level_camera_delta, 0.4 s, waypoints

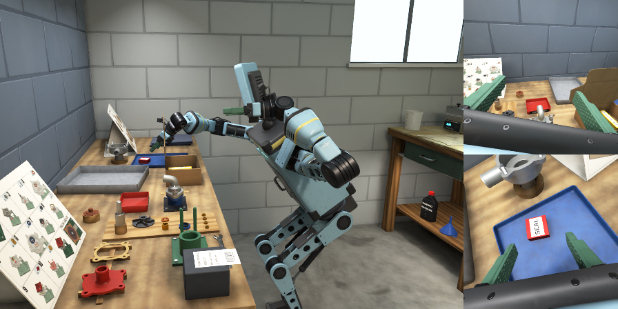R -418 492 1963, -66 75 9, 16 2 99, 79. L -14 200 1358, -100 7 4, 6 20 98, 110. Base. Camera 578, 0 26 97, 100 -1 0

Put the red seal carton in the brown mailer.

R452503496504499511500 L500500500 B500500500
